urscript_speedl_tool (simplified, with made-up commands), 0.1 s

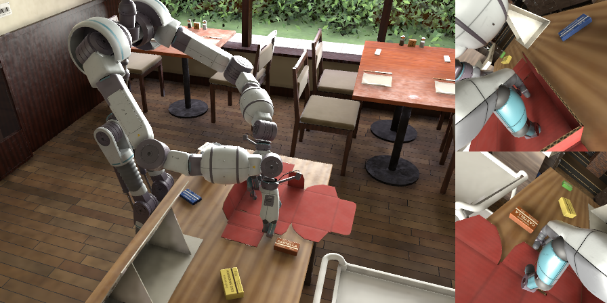R 159 1105 1170, 9 97 22, -28 23 -93, 27, tips 24 26 133, 25 91 134, 9 54 93. L 117 1089 1379, 19 98 -10, 44 1 90, 48, tips 18 -11 152, 20 -105 154, 8 -54 84. Base. Camera 1111, -1 54 84, 100 1 0

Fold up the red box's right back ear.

right: speedl(in_tool([0.009, -0.013, -0.039, 0.07, 0.02, -0.01]), a=5)
right: rq_move(198)
right: set_thumb([0.000, 0.000, 0.000])
right: set_index([0.000, 0.000, 0.000])
right: set_middle([0.000, 0.000, 0.000])
left: speedl(in_tool([0.000, 0.000, 0.000, 0.00, 0.00, 0.00]), a=5)
left: rq_move(152)
left: set_thumb([-0.001, 0.009, -0.003])
left: set_index([0.000, -0.013, -0.002])
left: set_middle([0.000, -0.010, 0.004])
set_base([0.000, 0.000, 0.00])
